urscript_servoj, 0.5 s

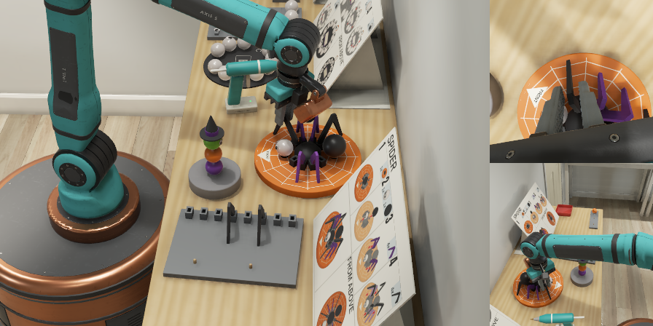R joints 9 1 107 5 81 29, 612 -72 889, -14 10 -98, 63 78 -1, 20. Camera 798 -1572 2042, -14 75 -65, 99 16 -3
servoj([0.1631, 0.0088, 1.8683, 0.0817, 1.4165, 0.5020])
rq_move(209)

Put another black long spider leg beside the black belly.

servoj([0.1718, -0.0192, 1.8307, 0.0486, 1.4090, 0.5238])
